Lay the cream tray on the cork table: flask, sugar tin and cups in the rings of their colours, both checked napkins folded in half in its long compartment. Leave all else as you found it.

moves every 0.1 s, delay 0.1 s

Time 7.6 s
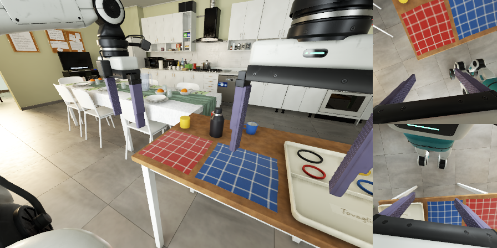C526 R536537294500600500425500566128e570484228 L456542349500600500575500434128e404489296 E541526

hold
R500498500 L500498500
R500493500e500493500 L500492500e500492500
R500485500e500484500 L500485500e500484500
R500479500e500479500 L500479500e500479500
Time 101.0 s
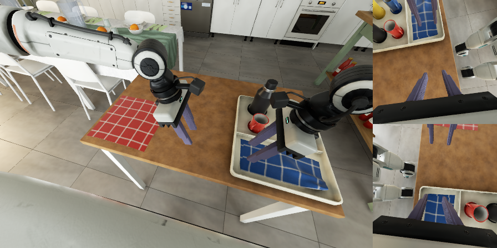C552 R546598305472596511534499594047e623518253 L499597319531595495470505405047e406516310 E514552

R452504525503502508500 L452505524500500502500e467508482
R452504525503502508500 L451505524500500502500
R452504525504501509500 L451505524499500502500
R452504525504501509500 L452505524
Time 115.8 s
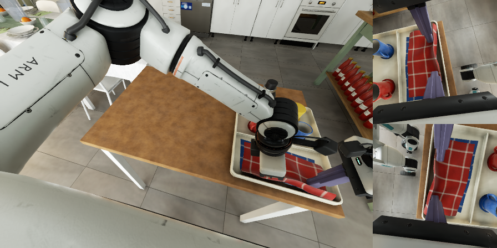C552 R596607282492600503530499595000e635530213 L565606291535594498471509405000e475511309 E514552

R500486500 L500486500
hold
hold
hold
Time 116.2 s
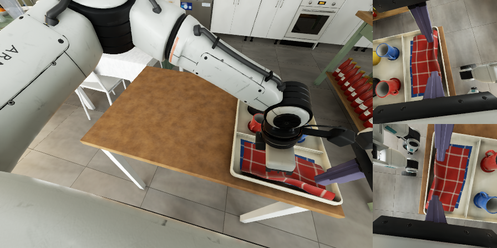C552 R596602282492600503530499595000e635529213 L565601291535594498471509405000e474510309 E514552

R501502499501500504500 L510502496500500498500
R503503497503500509500 L520504492499500497500
R504504495504500511500 L526505489499500497500
R504505495503500511500 L526505489499500497500e518509492
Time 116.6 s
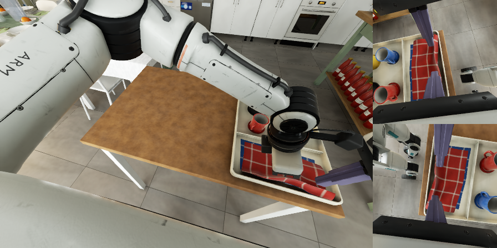C552 R597603281481598507530499595000e635531206 L572602288538592497471509405000e478513308 E514552

R502506495502500509500 L521506491499500497500e515506492
R502507496502500507500 L515508494
R501509497 L508509496500500498500
R500511498501500501500 L502511498
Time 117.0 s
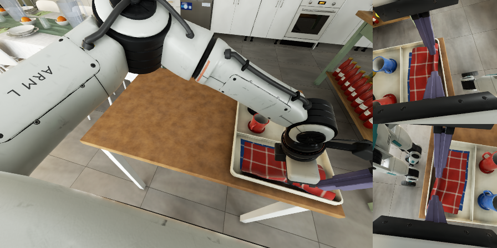C552 R598606279471595509530500595000e634532200 L579606285541591496471509405000e484516305 E514552

R500512499 L500512499
R500512499 L500512499
R500512499 L500511499
R500510499 L499510500e500509502
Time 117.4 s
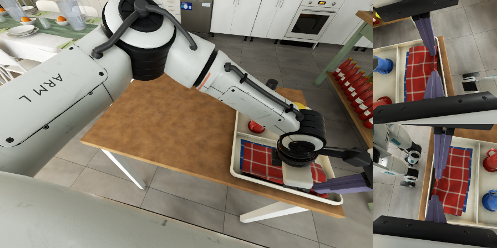C552 R598611279471595510530499595000e634533200 L579611285542591496471509405000e485519305 E514552

R499507499 L499507500
R499501500 L500500500
R500488500 L500488500e496501503
R500477500 L500477500e494494503
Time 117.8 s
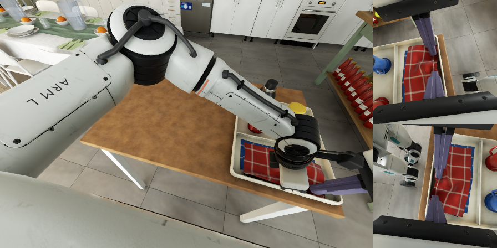C552 R597611278471595510530499595000e634533200 L579610285542591496471509405000e484521306 E514552

R500473500 L500473500e495488501
R500476500 L500475500e496487500
R500486500 L500486500
hold
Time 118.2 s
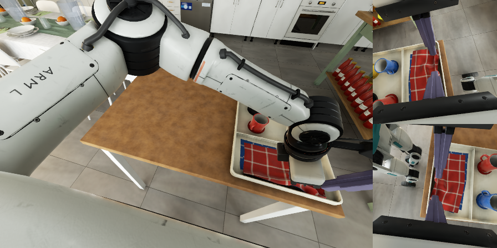C552 R598602278471595510530499595000e634532198 L579601285542591496471509405000e482516306 E514552

hold
hold
R499485501 L497485501
R499471502500500500540 L492471503500500501540
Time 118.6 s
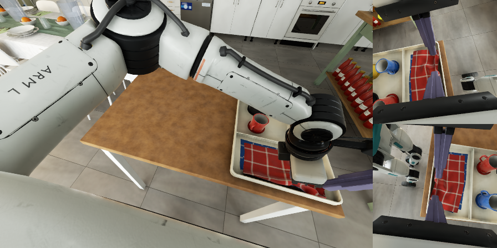C552 R597599278471595510530499595000e634532198 L579598285542591496471509405000e481515307 E514552

R497467504500501500540 L478467509500499502540
R495470507499502500540 L466471514499497502540e467478510
R494475509499502499540 L458475517499497502540e460479511
R494479510499502499540 L454479518499497503540e457484511
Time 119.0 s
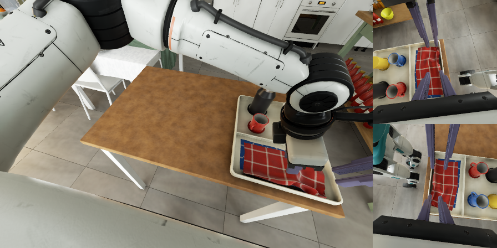C552 R596586281472595510532500595040e635530202 L566585290540592497474508404050e468506310 E514552

R495482509500502499540 L453481518499496503539e456487509
R495482509500502499530 L453482518499496503500e455489506
R494482509 L453482518498497503500e455491503
R494481510499502500500e500490514 L453482519498497503500
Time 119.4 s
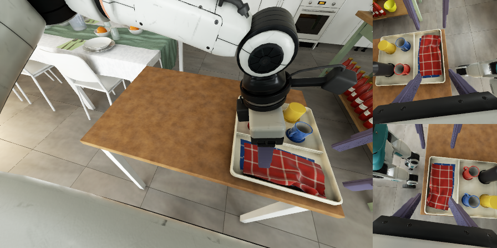C552 R593578285473596510535500594090e635528208 L545577298537593498479506402089e447501313 E514552

R494481510500502499500 L453483519499496504500
R494482508500502499500 L454483518499496504500
R496486507 L462486514499497503500
R497489506500501500500 L472490511
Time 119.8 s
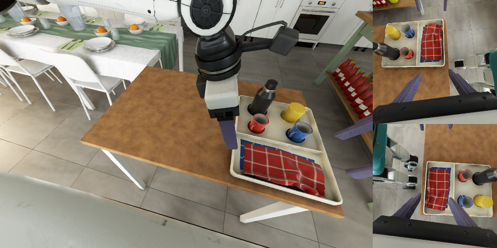C552 R591570289474596511538500593090e635524214 L526569306533594498485504401089e429500312 E514552

R498495503 L485495506500499502500
hold
R501500500500501500500 L500500500
hold
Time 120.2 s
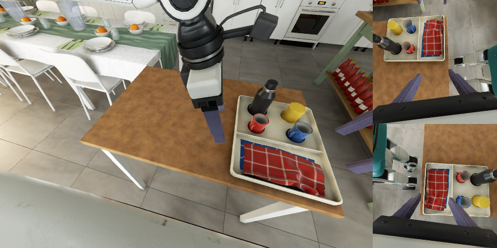C552 R590569290474596511539500592090e635523215 L522568307532595498485503401089e426500311 E514552

hold
hold
hold
hold
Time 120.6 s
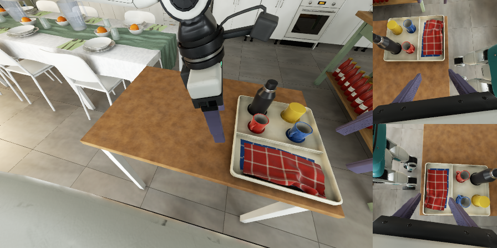C552 R590569290475596511539500592090e635523215 L522568307532595498485503401089e426500311 E514552

hold
hold
hold
hold
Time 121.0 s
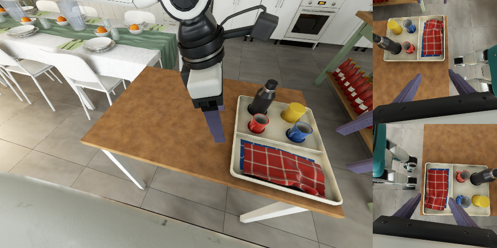C552 R590569290475596511539500592090e635523215 L522568307532595498485503401089e426500311 E514552

done
